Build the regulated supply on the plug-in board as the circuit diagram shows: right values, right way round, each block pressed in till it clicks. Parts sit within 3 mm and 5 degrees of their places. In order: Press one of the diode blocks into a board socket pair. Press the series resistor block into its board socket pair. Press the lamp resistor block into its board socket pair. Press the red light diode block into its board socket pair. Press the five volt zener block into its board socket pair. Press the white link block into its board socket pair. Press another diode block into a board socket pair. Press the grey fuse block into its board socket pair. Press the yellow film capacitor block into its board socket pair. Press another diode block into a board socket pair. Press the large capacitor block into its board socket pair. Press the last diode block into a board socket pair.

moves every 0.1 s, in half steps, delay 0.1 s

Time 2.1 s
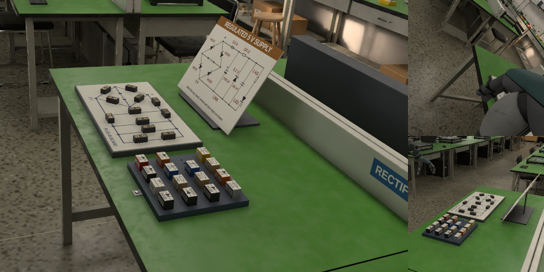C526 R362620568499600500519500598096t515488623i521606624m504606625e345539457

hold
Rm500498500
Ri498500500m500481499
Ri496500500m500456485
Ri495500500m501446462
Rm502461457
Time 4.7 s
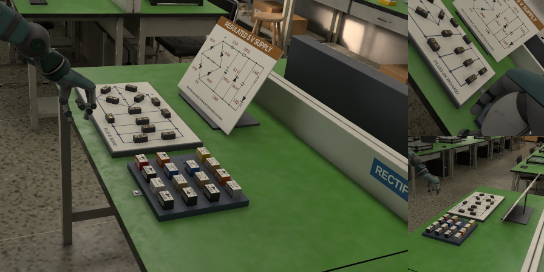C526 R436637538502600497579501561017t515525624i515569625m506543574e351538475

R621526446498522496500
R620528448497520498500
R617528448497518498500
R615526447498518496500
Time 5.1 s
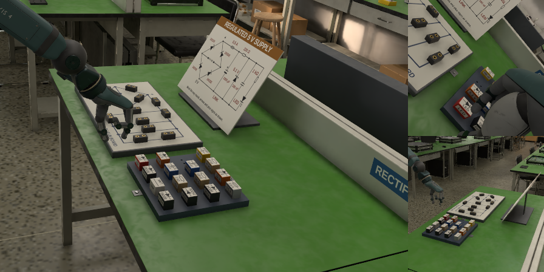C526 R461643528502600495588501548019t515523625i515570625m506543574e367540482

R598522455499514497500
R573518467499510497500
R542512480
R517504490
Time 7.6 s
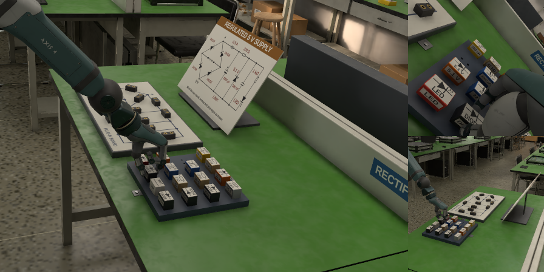C526 R480660521502600494591500540006t515533624i516565625m506544569e390550487

R500442500
R503438492i506463481m500500497
R505446482500502500500
R515456450497508501500m500500497
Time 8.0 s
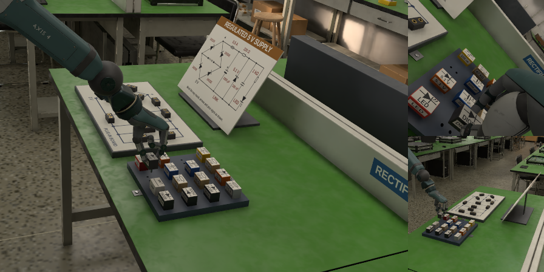C526 R481647519503600494592500540006t514533624i516565625m506544565e384546485

R526466411497516501500
R534478385498520499500
R537490373497522501500m500501499
R539498367496522499500
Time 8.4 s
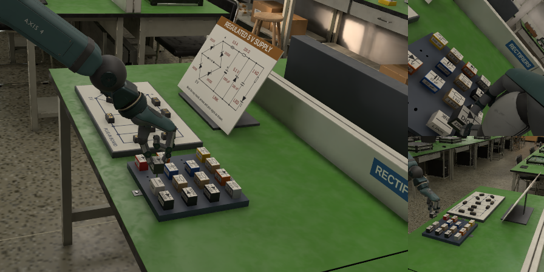C526 R487642498502600492596501527007t514533624i516565625m506544563e383545479

R540500363496522499500
R537502363496522499500
R537502366496522499500
R532502384497518501500
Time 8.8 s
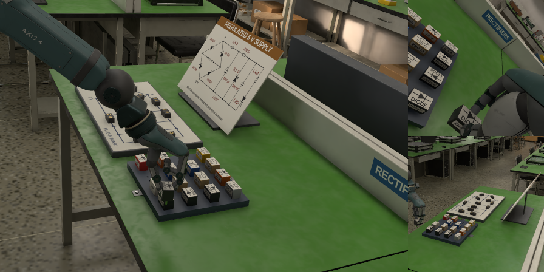C526 R493642474500599490599501513007t514533624i516565625m506545563e386547473

R524500415498512499500
R513500448498506499500
R504500476498502499500
Rt507537480
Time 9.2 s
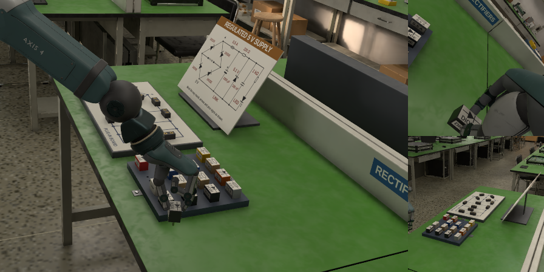C526 R497642459500599488600501505007t514533624i516565625m506545563e390549468

R499500497
hold
B500500502
B501500508
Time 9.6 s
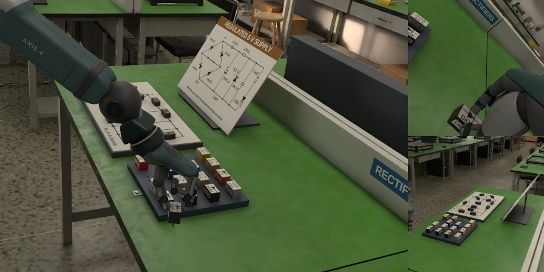C526 R497642458500599488600501505007t516533624i516565625m506545563e390549468

B502500517
B504500526
R501500503 B505500534
B505500542
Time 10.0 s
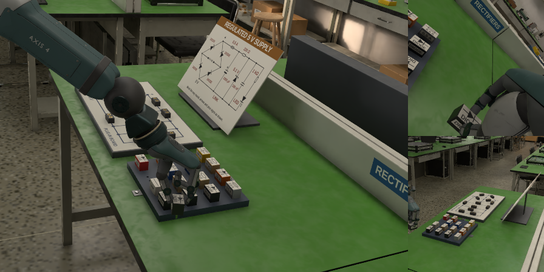C526 R499642468501599488599501511007t516534624i516565625m506545563e391549471

R499500502 B506500549
B507500555
B508500562
R502500501 B509501568
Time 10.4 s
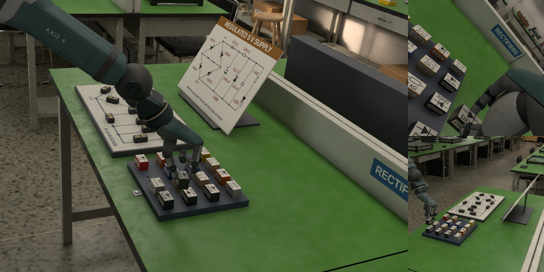C526 R500642498503599488596501528007t516534624i516565625m506545563e393549483

B509501573
R499500502 B510501575
B510501578
B511501581
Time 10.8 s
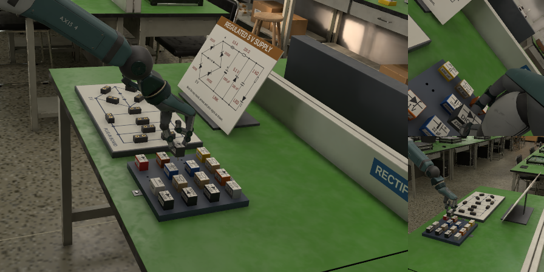C526 R493642536505599489587501549007t516534624i516565625m506545563e393549497

B511501584
B511501585
B510501584
B510501583
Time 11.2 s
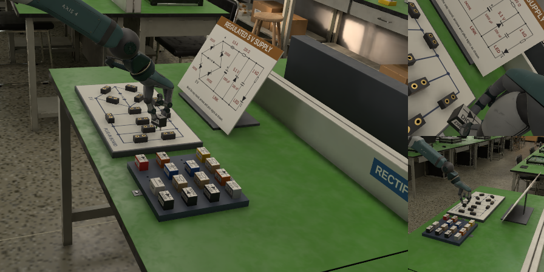C526 R479642570507599491575501567007t516534624i516565625m506545563e391549509

R499500502 B510501581
B510501578
B510501575
B510501570
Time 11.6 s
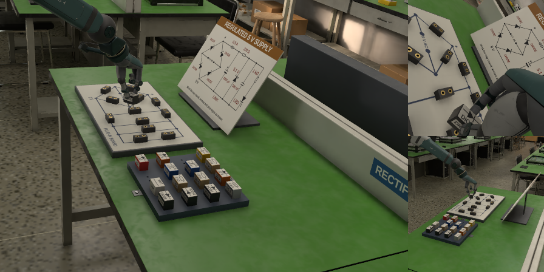C526 R455642603509599493557501582007t516534624i516565625m506545563e384549523

B509501565
R501500498 B507501560
B506501554
B506501546
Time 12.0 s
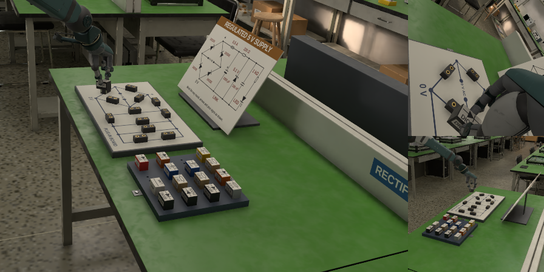C526 R429642627511599495538501592007t516534624i516565625m506545563e374549534

B505501538
R502500501t505536481i507462480 B504500531
B503500524
B502500515
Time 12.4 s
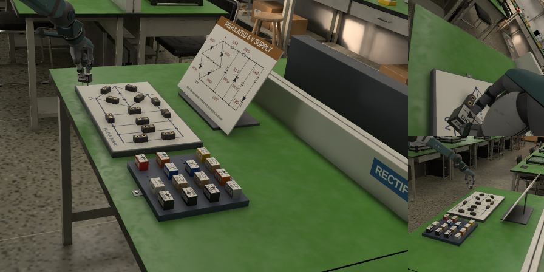C526 R416642635511599496530501595007t516533624i516565625m506545563e371549538

R501500498 B501500507
hold
hold
R499500502
hold
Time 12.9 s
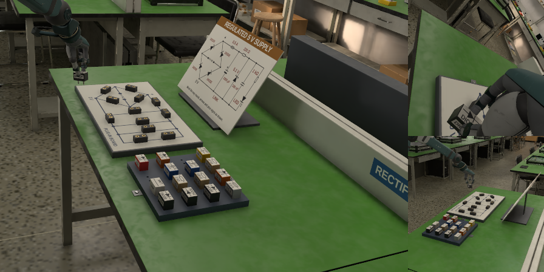C526 R414642637511599496528501596007t516533624i515565625m506545563e369549539

hold
R517500511500502500500
R536500525500504500500
R563500542500506500500
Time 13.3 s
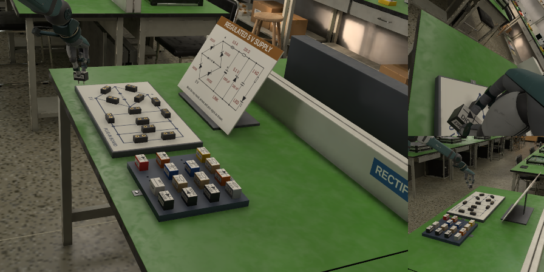C526 R415642637511599496529501596007t516533624i515565625m506545563e370550540

R585500557499506497500
R596500565499508497500
R598500566501508498500
R599500564501506498500
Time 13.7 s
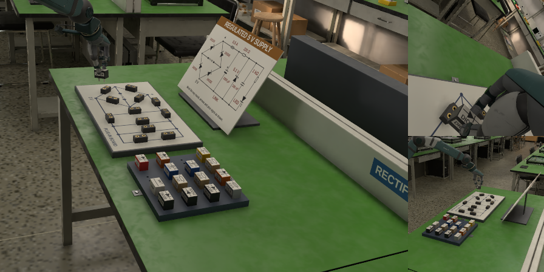C526 R433642650511599494534502594007t516533624i515565625m506545563e381563553

R594500561501506498500
R574500548501504498500
R551500532501502498500
R526498515
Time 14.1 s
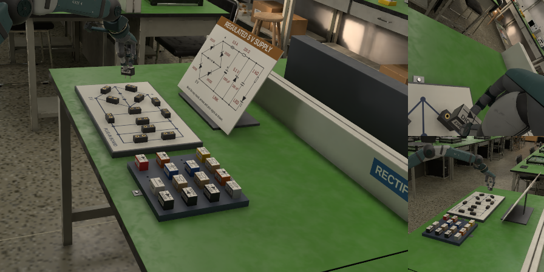C526 R450642661512599493537502593007t516533624i515565625m506545563e389577561

hold
hold
hold
R496504502501498498500
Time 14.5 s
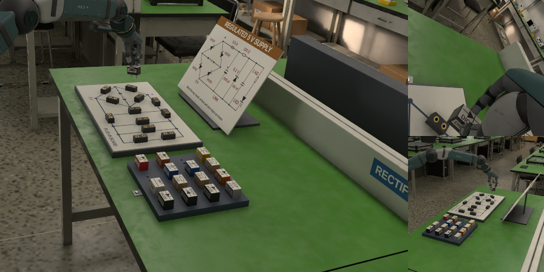C526 R453642662512599494538501593007t516533624i515565625m506545563e391582563

R492510504502498497500
R489516505505496496500
R488522507503496495500
R489524505502496497500
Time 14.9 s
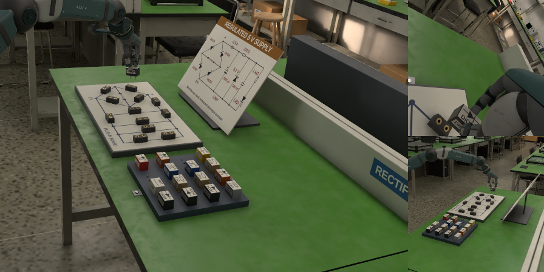C526 R452644663514599496536499593007t516533624i515565625m506545563e390581563

R492524504502498497500
R496518502
R497516501
R500514500500500500500
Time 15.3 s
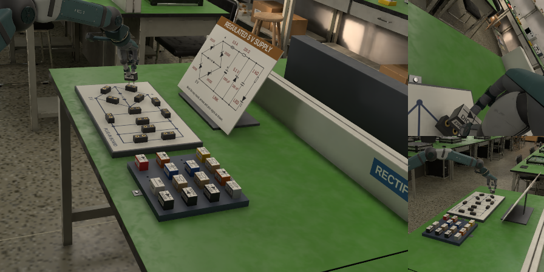C526 R450649664516599498534497594007t516533624i515565625m506545563e390580563

R500512500
R501512498
R502512497
R504508498t504536482
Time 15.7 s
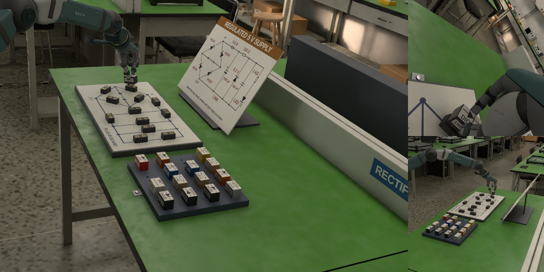C526 R450651664516599498534497594007t516533624i515565625m506545563e390581564

hold
hold
hold
R504520498t506543475i509456473
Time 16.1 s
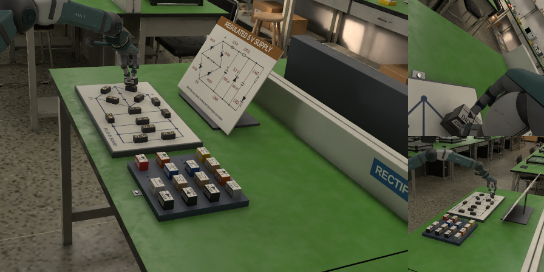C526 R451652664516599498534497594007t515533624i515565625m506545563e390581564

R506538494500502500500t506544474i509455472
R506546494i510455471
R503556495t507545472i509455473
R504558498
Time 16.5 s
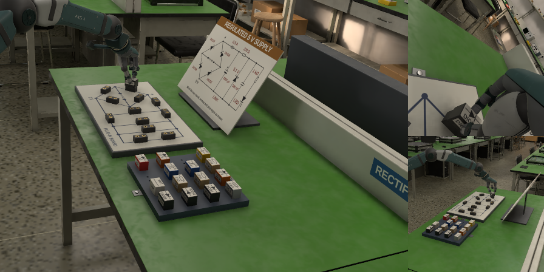C526 R451655664517598499535494593006t514535623i515567624m506545563e391582564

R503550499
R503528502
R502508504
R502504504
